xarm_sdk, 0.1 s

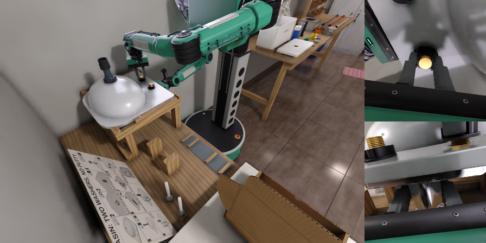R 514 -126 177, 99 9 12, 9 -100 -1, 44. L 506 -178 249, 0 0 -100, 88 -47 0, 26. Base. Camera 879 667 751, -43 -56 -70, -76 65 -5
right.set_servo_cartesian([513.6, -125.8, 176.8, -3.9, -82.9, -171.1])
right.set_gripper_position(342)
left.set_servo_cartesian([505.5, -178.0, 249.4, -179.9, -0.2, 62.2])
left.set_gripper_position(201)
base.move(0.0, 0.0, 0.0)

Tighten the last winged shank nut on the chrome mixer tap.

right.set_servo_cartesian([513.6, -126.1, 178.5, -3.5, -82.8, -172.0])
right.set_gripper_position(192)
left.set_servo_cartesian([505.5, -177.7, 248.9, -179.8, -0.2, 40.0])
left.set_gripper_position(154)
